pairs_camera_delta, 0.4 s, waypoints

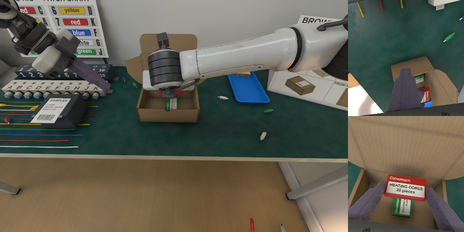R -11 -100 534, 2 -6 100, 100 1 -1, 86. L -226 -99 487, 51 46 73, 3 -86 52, 0. Base. Head -3 49. Camera 1240, 0 -66 -75

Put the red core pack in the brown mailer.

R: position x=+1 y=+13 z=+14 rotation rx=-0.1 ry=-0.1 rz=+0.1 grip=-5 | L: position x=+0 y=+0 z=+0 | base forward=+0 left=+0 turn_left=+0.0
